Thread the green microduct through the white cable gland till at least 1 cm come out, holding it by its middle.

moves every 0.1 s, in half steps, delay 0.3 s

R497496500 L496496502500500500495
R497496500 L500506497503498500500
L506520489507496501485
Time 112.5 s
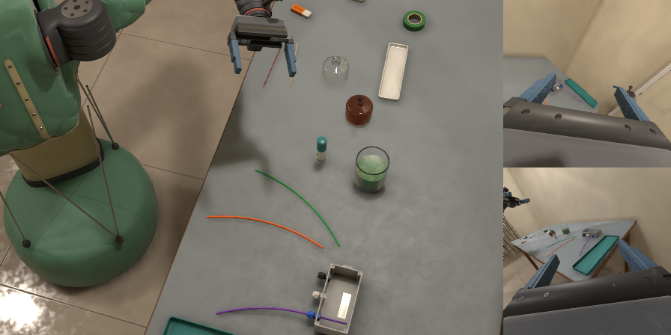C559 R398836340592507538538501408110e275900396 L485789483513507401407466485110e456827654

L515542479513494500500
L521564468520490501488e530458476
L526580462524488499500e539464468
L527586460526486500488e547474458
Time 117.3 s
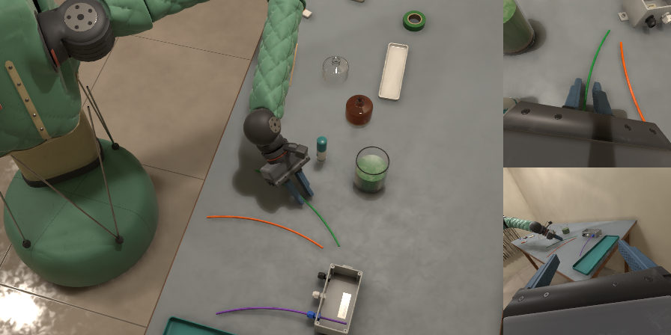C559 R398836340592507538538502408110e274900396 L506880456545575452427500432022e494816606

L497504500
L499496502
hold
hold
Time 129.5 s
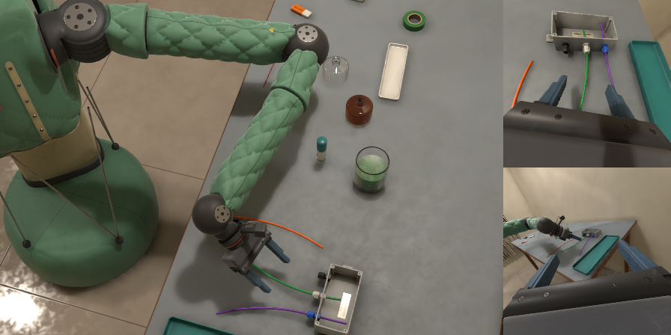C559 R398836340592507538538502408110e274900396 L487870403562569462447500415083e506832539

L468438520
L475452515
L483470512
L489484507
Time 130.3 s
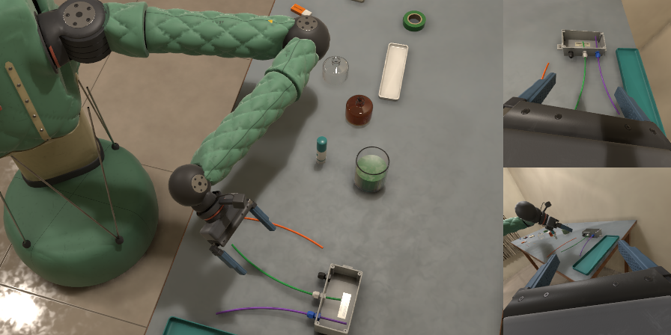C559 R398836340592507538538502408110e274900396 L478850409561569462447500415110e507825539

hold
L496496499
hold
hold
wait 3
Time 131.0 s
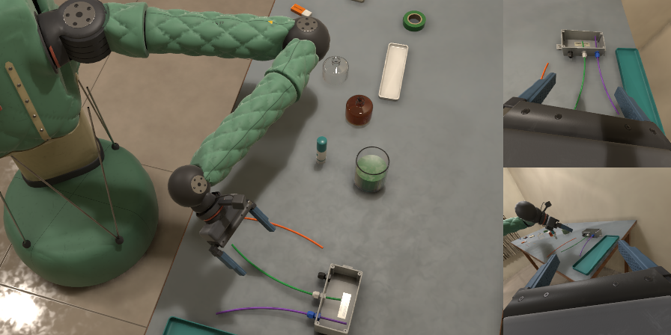C559 R398836340592507538538502408110e274900396 L478850409561569462447500415110e507825538

hold
hold
hold
hold
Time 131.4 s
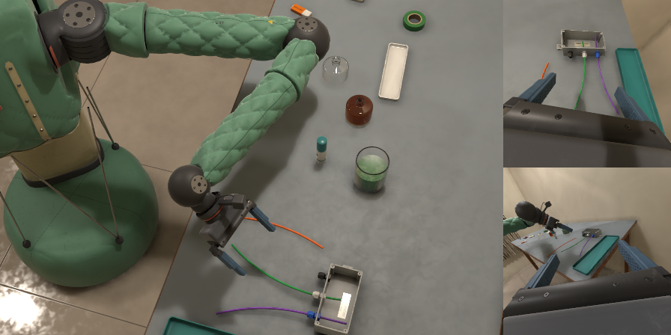C559 R398836340592507538538502408110e274900396 L478850409561569462447500415110e507825538

hold
hold
hold
hold
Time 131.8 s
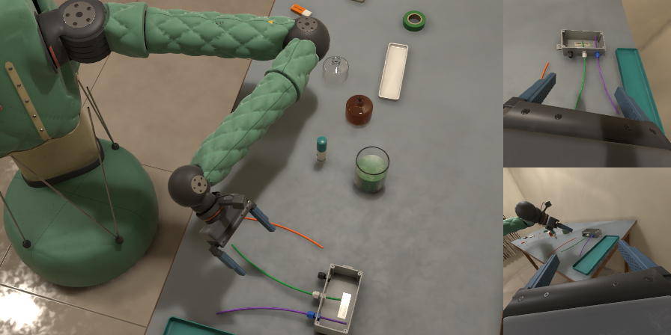C559 R398836340592507538538502408110e274900396 L478850409561569462447500415110e507825538

done
